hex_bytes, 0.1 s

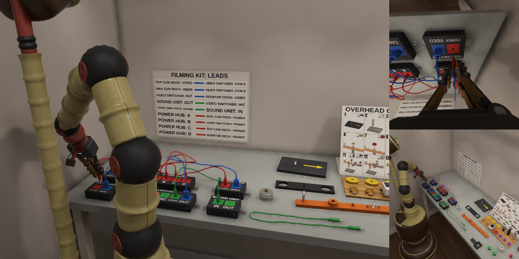R -404 575 1194, 13 87 48, -96 -1 28, 11. Base. Camera 1489, -1 33 94, 100 4 0

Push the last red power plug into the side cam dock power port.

8797FE7E080980380CF18800800800
